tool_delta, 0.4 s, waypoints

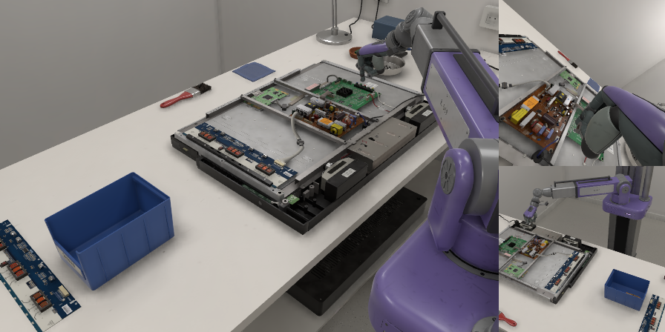R 327 590 1221, -7 99 8, -70 -10 70, 0, tips 22 45 80, 18 50 119, 6 36 87, -8 31 78, -20 32 71. Camera 1596, -1 59 80, 100 2 0

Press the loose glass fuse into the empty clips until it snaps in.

R500500498499501499500t499499508i500509502m500503506r500500502l500500500
